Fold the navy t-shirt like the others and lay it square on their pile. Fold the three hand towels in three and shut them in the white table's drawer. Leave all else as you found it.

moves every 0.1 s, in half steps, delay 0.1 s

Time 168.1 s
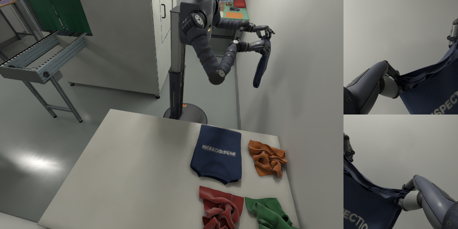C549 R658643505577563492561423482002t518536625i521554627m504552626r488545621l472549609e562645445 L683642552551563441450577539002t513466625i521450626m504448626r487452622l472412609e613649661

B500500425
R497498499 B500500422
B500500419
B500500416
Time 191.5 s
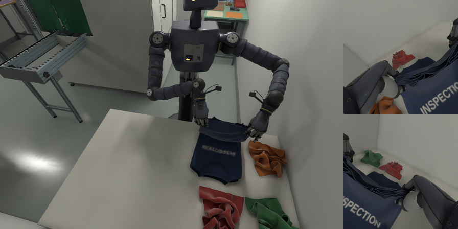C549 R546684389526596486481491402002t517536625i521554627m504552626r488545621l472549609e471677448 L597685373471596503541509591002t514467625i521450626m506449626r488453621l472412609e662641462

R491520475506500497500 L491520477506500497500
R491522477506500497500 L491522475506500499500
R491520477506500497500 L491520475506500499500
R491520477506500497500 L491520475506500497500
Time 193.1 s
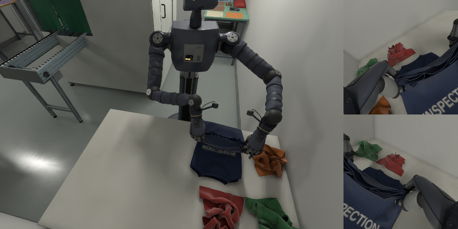C549 R541697375530595499481505402002t517536625i521554627m504552626r488545621l472549609e470675447 L592697358475595517541495591002t514467625i521450626m506449626r488453621l472412609e647648444

R499500504 L501500504 B501500500
R501500508 L501498508 B503500500
R500500512 L500498512 B506500500
R500500514 L500500514 B508500500
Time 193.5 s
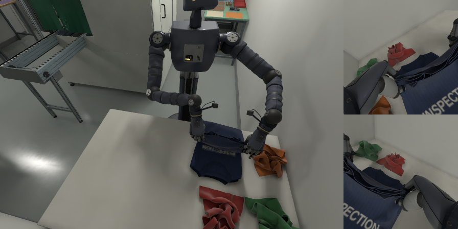C549 R541697375530595499481505402002t517536625i521554627m504552626r488545621l472549609e470676447 L592697358475595517541495591002t514467625i521450626m506449626r488453621l472412609e647648444

R501502518 L501502518 B510500500
R503502523 L501500522 B512500500
R502500527 L502498527e520490517 B513500500
R502498529 L502500529 B514500500
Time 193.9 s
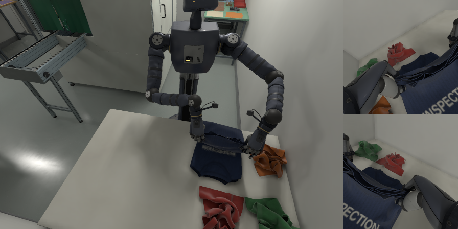C549 R541697375530595499481505402002t517536625i521554627m504552626r488545621l472549609e469677444 L592697358476596517541495591002t514467625i521450626m506449626r488453621l472412609e650648443

R502500531 L502500531 B515500500
R502500533 L502500533 B516500500
R502500533 L502500531 B516500500
R502500531 L502500531 B516500500
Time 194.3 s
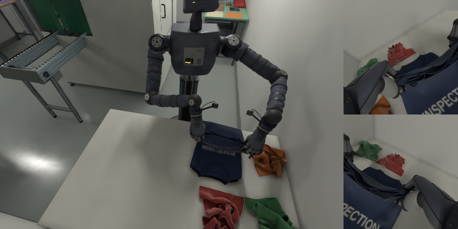C549 R541697375530595499481505402002t517536625i521554627m504552626r488545621l472549609e467680440 L592698358476596517541495591002t514467625i521450626m506449626r488453621l472412609e654646441

R502500531 L502498531 B515500500
R502500529 L502498531 B514500500
R502500527 L502500527 B513500500
R501500524502500500500e495502503 L501500522 B512500500
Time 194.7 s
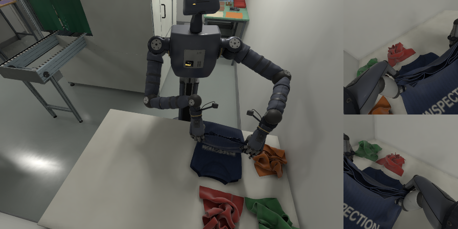C549 R541697375530595499481505402002t517536625i521554627m504552626r488545621l472549609e466682437 L592697358476596517541495591002t514467625i521450626m506449626r488453621l472412609e657645440

R501500520e494500501 L501500518 B510500500
R502498514 L500500516 B508500501
R501498510 L500498512 B506500501
R499498508 L501498508
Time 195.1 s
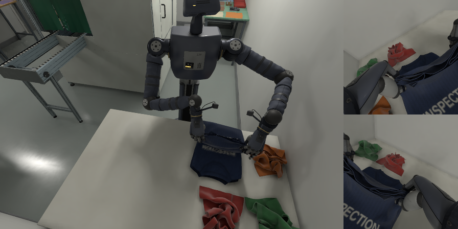C549 R541697375530595500481506402002t517536625i521554627m504552626r488545621l472549609e465682433 L592698358475595517541495591002t514467625i521450626m506449626r488453621l472412609e659644438

hold
hold
hold
hold
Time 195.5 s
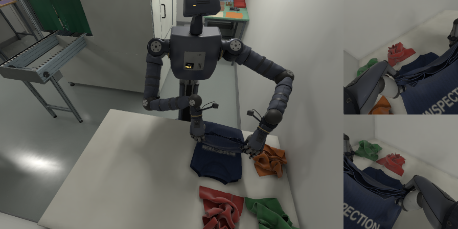C549 R541697375530595500481506402002t517536625i521554627m504552626r488545621l472549609e465683432 L592698358475595517541495591002t514467625i521450626m506449626r488453621l472412609e659644438

hold
hold
hold
hold
hold
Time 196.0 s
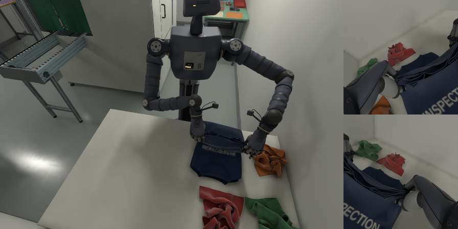C549 R541697375530595500481506402002t517536625i521554627m504552626r488545621l472549609e465683432 L592698358475595517541495591002t514467625i521450626m506449626r488453621l472412609e659644438

R497506492504500499500 L497506492504500499500
R494512485508500497500 L494512483508500497500
R493516479511500495500 L493516479510500497500
R493518479511500495500 L493518481511500495500
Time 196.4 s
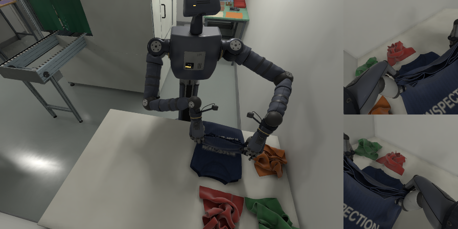C549 R541699373531595503481510402002t517536625i521554627m504552626r488545621l472549609e465682432 L592699356476595520541491591002t514467625i521450626m506449626r488453621l472412609e657645436

R495516481510500497500 L493516481511500495500
R494516483510500497500 L495514481511500495500
R494516483511500495500 L495516481510500497500
R493518481509502495500 L494518483510502497500
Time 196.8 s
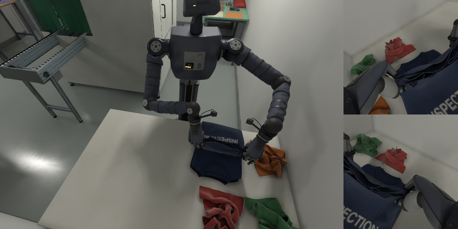C549 R540703369533594511481518403002t517536625i521554627m504552626r488545621l472549609e465682431 L591703352479594528541482590002t514467625i521450626m506449626r488453621l472412609e652647429

R495518481508502497500 L493518481509500495500
R494520483510500497500 L493518481509500495500
R494518483510500497500 L494518483511500495500
R492518483511500495500 L494518483510500497500
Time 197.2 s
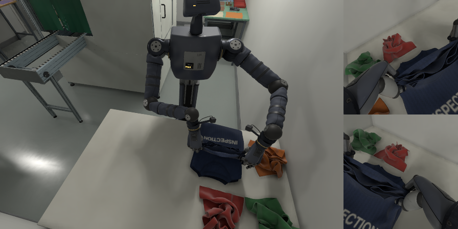C549 R538707365536592518481526405002t517536625i521554627m504552626r488545621l472549609e466681431 L589707349481592535540475588002t514467625i521450626m506449626r488453621l472412609e646649424

R495518481511500495500 L494518483510500497500
R494520483510500497500 L494518483511500495500
R494520483510500497500 L494520483511500495500
R494520483511502495500 L494520483511500495500
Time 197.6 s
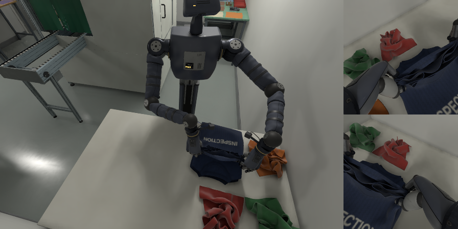C549 R537711362538589525482534407002t517536625i521554627m504552626r488545621l472549609e468680429 L588711345484589543540466585002t514467625i521450626m506449626r488453621l472412609e639650418

R494520483511500495500 L494520483509500495500
R494522485510500497500 L494520483509500495500
R494522485510500497500 L494522483510500497500
R494522483508500497500 L494522483510500497500
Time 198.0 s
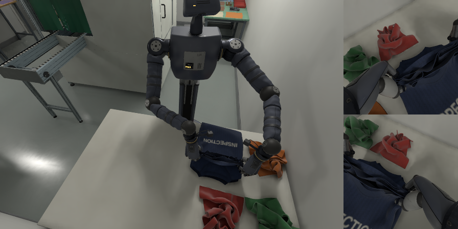C549 R536715359540586532483542411002t517536625i521554627m504552626r488545621l472549609e470679427 L587715342486586549539459583002t514467625i521450626m506449626r488453621l472412609e631651413

R494522483508500497500 L494524483511500495500
R494522485510500497500 L496522487511500495500
R495512491506502497500 L497512494
L498504498
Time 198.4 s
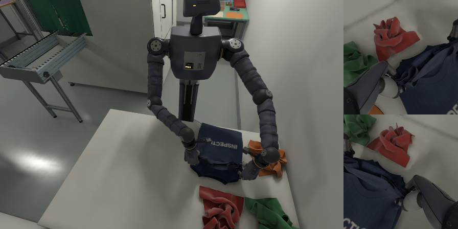C549 R535720356542582538484548414002t517536625i521554627m504552626r488545621l472549610e473677425 L586720339488582556537452579002t514467625i521450626m506449626r488453621l472412609e619651407

hold
hold
hold
hold
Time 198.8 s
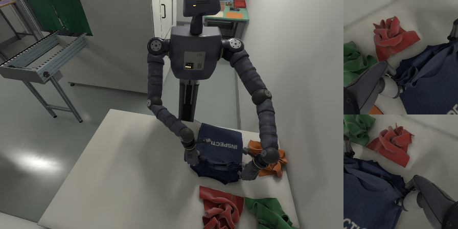C549 R535720356543582538484548414002t517536625i521554627m504552626r488545621l472549610e473677425 L586720339488582556537452579002t514467625i521450626m506449626r488453621l472412609e618651406

hold
R500500500
hold
R502502500
R502508500 L500506500
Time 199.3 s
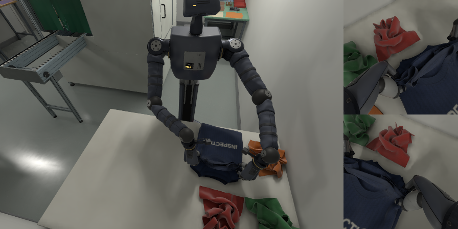C549 R535720356543582538484548414002t517536625i521554627m504552626r488545621l472549609e473677425 L586720339488582556537452579002t514467625i521450626m506449626r488453621l472412609e618652407

R500510502 L500510502
L500508502
hold
hold
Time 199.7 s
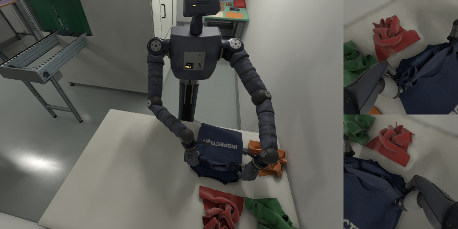C549 R535721356543582538484548414002t517536625i521554627m504552626r488545621l472549609e473677426 L586721339488582556537452579002t514467625i521450626m506449626r488453621l472412609e617652407

R500502500
hold
hold
Rt502530486i499484493m501494496r499503500l499504500 Lt504471487i498514493m499506496r499496501l500501500
Rt499510496i500499498m500506499r499514502l499510501 Lt502489496i500496500m498494499r499491501l500509501
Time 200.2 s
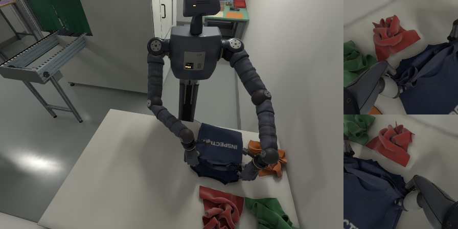C549 R535721356543582538484548414002t517536625i521554627m504552626r488545621l472549609e473677426 L586721339488582556537452579002t514467625i521450626m506449626r488453621l472412609e617652407

Rt498492499i499510500m500510499r499522501l499521501 Lt501506499i499485500m499486500r500481501l500514500
Rt498487500i499515499m500515500r500516500l500517500 Lt500511500i499483499m500488499r500483501l500510500
Rt498486500i499514498m500513500r501508499l501509499 Lt500513501i499485499m500487500r499487500
Rt499492500i499508499m500507500r500506500l502505499 Lt500507501i500493500m500493500r500493499l500503499
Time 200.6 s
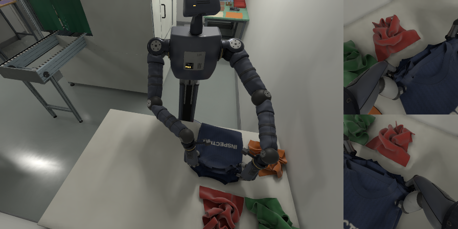C549 R535721356543582538484548414018t516530624i521563626m504563625r487565622l471567610e473677426 L586721339488582556537452579018t515470624i521437626m504437625r487437622l472425610e617652407

Rt500498500i500501500m500501500r500504500l501503499 Lt500502500i500499500m500497500r501494499
Rt500501500 Lt500499500r501495500
hold
hold
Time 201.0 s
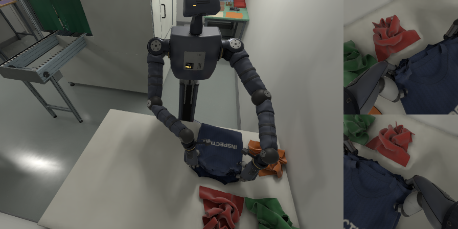C549 R535721356543582538484548414030t515524624i521570625m504569625r487570621l472572609e473677426 L586721339488582556537452579031t515476624i521430625m504430625r488430621l472428609e617652407

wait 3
R502498500
hold
Lr500499501
hold
hold
R499500496498500502500 L499500494498500502500
R496500487496500501500 L496500487496500501500
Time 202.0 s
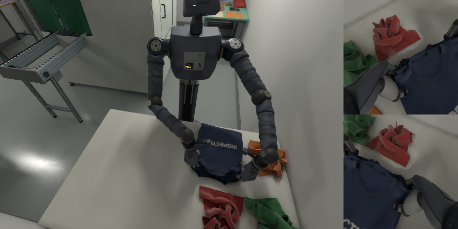C549 R536721356543582538484548414030t515524624i521569625m504569625r487570621l472572609e473677426 L586721339488582556537452579030t515476624i521430625m504430625r488430622l472428609e618652407

R494498483494500501500 L494498485494502501500
R494498483494500503500 L494498483494502503500
R494498483494500503500 L494498483494500503500
R494498483494500503500 L494498483494500503500r499500500
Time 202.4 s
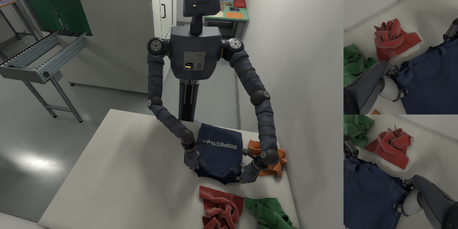C549 R535721353541584535483545412030t515524624i521569625m504569625r487570621l472572609e473676425 L585721336487584553539456581030t515476624i521430625m504430625r488429622l472428609e615652406

R492498483492500501500 L495498481492500501500
R495498481492500501500 L493498481492500501500
R493498481492500503500 L493498481492500503500r500501500
R493496479489500505500 L493496479489500505500
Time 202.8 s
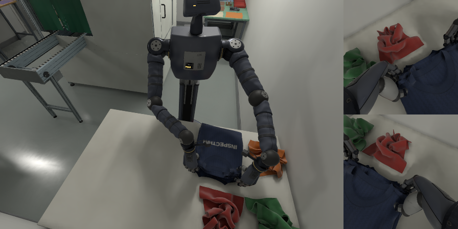C549 R533721349540586530483540410030t515524624i521569625m504569625r487570621l472572609e473675424 L584721332486587548539460583030t515476624i521430625m504430625r487429622l472428609e612651404

R491496479489500505500 L493496479490500503500
R491494477490500503500 L493496477490500503500
R491494477490500503500 L491494477489498505500
R493494479487500504500 L491492479487500504500
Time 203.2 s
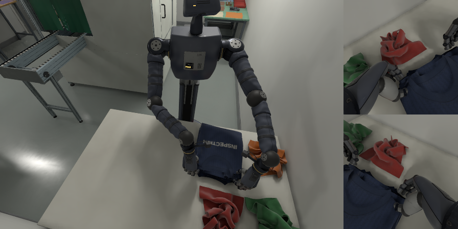C549 R532720344538589524482532407030t515524624i521569625m504569625r487570621l472572609e473674423 L582720327484589542540468586030t515476624i521430625m504430625r487430622l472428609e609651403

R495492481487500504500 L495492481488500502500
R496488483487500504500e490494497 L496490483490500503500
R496482487487500504500 L496482487487500504500
R497472492487500504500 L495472489485500506500
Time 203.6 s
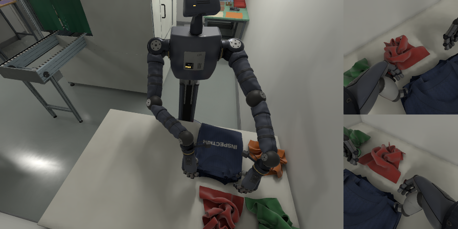C549 R530718339535592516481524405030t515524624i521569625m504569625r487570621l472572609e472673422 L581719323481592534541476588030t515476624i521430625m504430625r487430622l472428609e608651403

R499458494485500504500 L499458494485500506500e556496516
R499442494485500504500 L501444496485500506500
R499432496485500504500 L501432496485500504500
R500428498485500504500 L498428498485500504500
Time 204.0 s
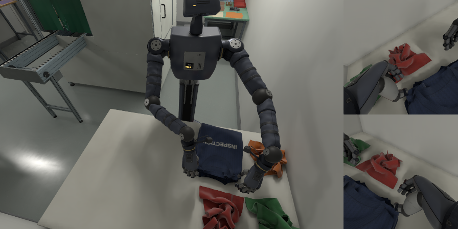C549 R529710337532594506481513403030t515524624i521569625m504569625r487570621l472572609e470672422 L580710320478595524542487590030t515476624i521430625m504430625r487430622l472428609e619650406

R500450500490500503500 L498446500489500505500
R498478500
L500498500
hold
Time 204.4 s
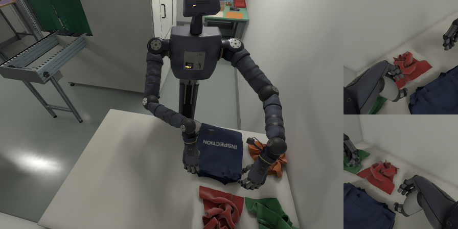C549 R529699336530595499480505402030t515524624i521569625m504569625r487570621l472572609e468671421 L580699320475596516542495591030t515476624i521430625m504430625r487430622l472428609e626648409

hold
hold
B503500500
B512500500
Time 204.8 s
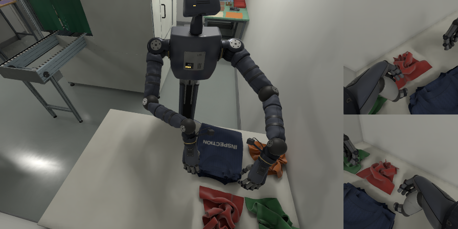C549 R529700336530595499480505402030t515524624i521569625m504569625r487570621l472572609e468671421 L580700320475595517542495591030t515476624i521430625m504430625r487430622l472428609e626648409

B523500500
B527500500
B521500500
hold
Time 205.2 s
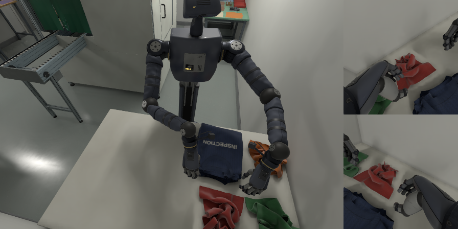C549 R529699329530595499480505402030t515524624i521569625m504569625r487570621l472572609e467671413 L579699312475595517542495591030t515476624i521430625m504430625r487430622l472428609e626648401

hold
hold
hold
hold
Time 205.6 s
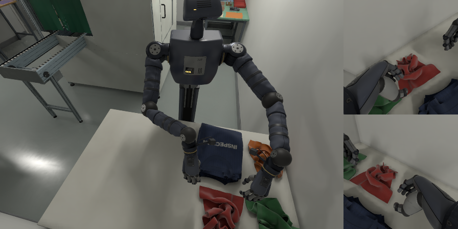C549 R528700326530595499480506402030t515524624i521569625m504569625r487570621l472572609e467671411 L579700309475595517542495591030t515476624i521430625m504430625r487430622l472428609e626648399

hold
hold
hold
hold
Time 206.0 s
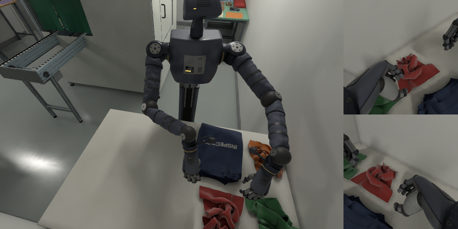C549 R528700325530595500480506402030t515524624i521569625m504569625r487570621l472572609e467671411 L579700309475595517542495591030t515476624i521430625m504430625r487430622l472428609e625648399

hold
L500500500
R499512496e500508500 L501512496e500508500
R500526498e500524500 L500526498e500524500
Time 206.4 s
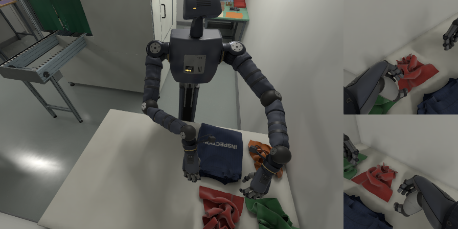C549 R529699327530595499481505402030t515524624i521569625m504569625r487570621l472572609e467671411 L579699310475595517542495591030t515476624i521430625m504430625r487430622l472428609e625648399

R500540502e500538500 L500540502e500540500
R500550502e500546502 L500550502e498546500
R500550500e502546502 L500550500e498546500
R500548500e502544502 L500548500e498544500
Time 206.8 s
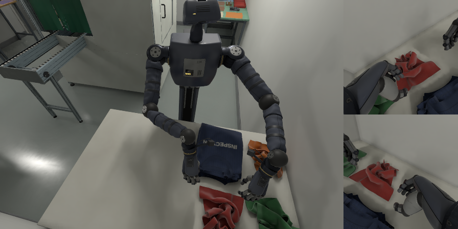C549 R529707326530595499480505402030t515524624i521569625m504569625r487570621l472572609e467678411 L579707310475595517542495591030t515476624i521430625m504430625r487430622l472428609e625655399

R500540500e500540500 L500540500e500540500
R500536500e500540498 L500536502e500540500
R500526500e499536496 L500526502e504536499
R500512500e499522496 L500514500e504522499
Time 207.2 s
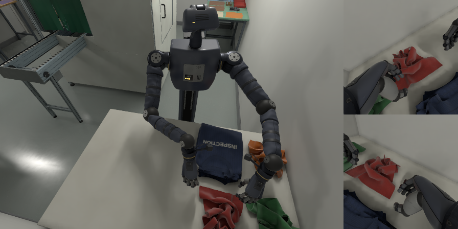C549 R529717326530595499480505402030t515524624i521569625m504569625r487570621l472572609e467687412 L579717310475595517542495591030t515476624i521430625m504430625r487430622l472428609e625664399

hold
hold
hold
hold
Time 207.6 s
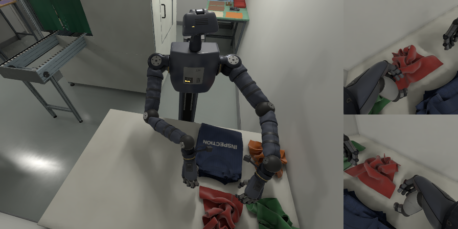C549 R529718326530595499480505402030t515524624i521569625m504569625r487570621l472572609e467690411 L579718310475595517542495591030t515476624i521430625m504430625r487430622l472428609e625667399

R510508489499492508500t500496500i500504500m500504500r500504500l500504500 L501508492495504493500t500505500i500496500m500496500r501495500l500496500
R519514476498484518500t500495500i500505500m500505500r500505500l500505500 L504514482490510486500i500495500m500495500l500495500
R524516471497480522500 L507514479488512484500
R524516471497478520500 L507514479486512484500
